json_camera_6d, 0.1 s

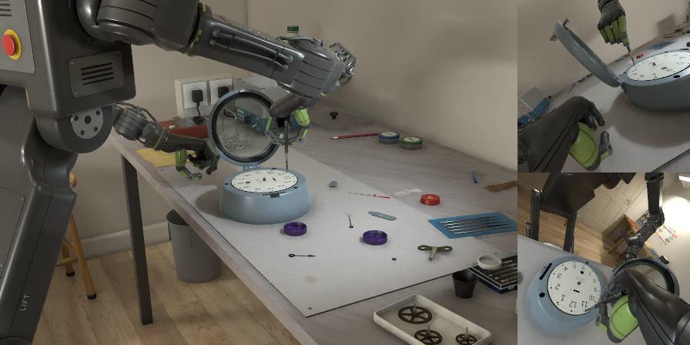R 59 -60 1468, -4 93 36, -100 -5 1, 0, tips 17 35 107, 19 53 108, 7 45 63, -10 43 56, -22 42 51. L -130 13 1586, 40 89 22, -86 45 -23, 3, tips 17 -34 107, 18 -60 107, 6 -43 74, -10 -40 66, -21 -39 59. Base. Camera 554, -4 -94 -33
{"right": {"position": [0.059, -0.060, 1.468], "rotation": [-0.023, 0.356, -0.934, -0.999, -0.050, 0.006], "gripper": 0.000, "thumb": [0.017, 0.035, 0.107], "index": [0.019, 0.053, 0.108], "middle": [0.007, 0.045, 0.063], "ring": [-0.010, 0.043, 0.056], "little": [-0.022, 0.042, 0.051]}, "left": {"position": [-0.130, 0.013, 1.586], "rotation": [0.304, 0.097, -0.948, -0.864, 0.448, -0.231], "gripper": 0.003, "thumb": [0.017, -0.034, 0.107], "index": [0.018, -0.060, 0.107], "middle": [0.006, -0.043, 0.074], "ring": [-0.010, -0.040, 0.066], "little": [-0.021, -0.039, 0.059]}, "base": [0.000, 0.000, 0.000]}

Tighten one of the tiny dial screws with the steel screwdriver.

{"right": {"position": [0.062, -0.059, 1.467], "rotation": [-0.443, 0.337, -0.831, -0.896, -0.192, 0.400], "gripper": 0.000, "thumb": [0.019, 0.047, 0.101], "index": [0.022, 0.040, 0.099], "middle": [0.007, 0.045, 0.063], "ring": [-0.010, 0.043, 0.056], "little": [-0.022, 0.042, 0.051]}, "left": {"position": [-0.129, 0.013, 1.586], "rotation": [0.304, 0.098, -0.947, -0.864, 0.447, -0.231], "gripper": 0.003, "thumb": [0.017, -0.034, 0.107], "index": [0.018, -0.060, 0.107], "middle": [0.006, -0.043, 0.073], "ring": [-0.010, -0.040, 0.066], "little": [-0.021, -0.039, 0.059]}, "base": [0.000, 0.000, 0.000]}
